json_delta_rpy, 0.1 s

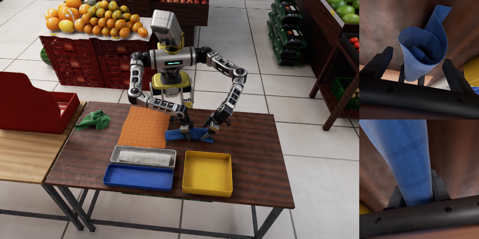R 499 38 16, 5 22 -97, -96 27 1, 36. L 523 124 63, -12 -49 -86, 96 -27 2, 90. Base. Camera 1439 -166 1159, -68 11 -72, 15 99 0

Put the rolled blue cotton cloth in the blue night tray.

{"right": {"position": {"x": 0.1, "y": 0.1, "z": 1.8}, "rotation": {"roll": -1.0, "pitch": 0.4, "yaw": 0.0}, "grip": 0.24}, "left": {"position": {"x": 1.4, "y": 5.4, "z": 3.9}, "rotation": {"roll": -0.5, "pitch": 0.1, "yaw": 0.0}}}
